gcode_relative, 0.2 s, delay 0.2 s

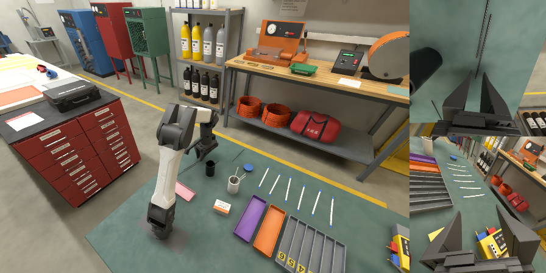R 311 -364 114, 66 69 -30, 71 -43 56, 75. L 414 357 20, 0 -1 -100, 37 93 0, 24. Camera -86 42 656, 67 38 -64, 49 -87 0

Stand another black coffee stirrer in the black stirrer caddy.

T2 G91 G1 X0.3 Y0.7 Z-0.9 A0.2 B-0.1 C0.0 S10.6
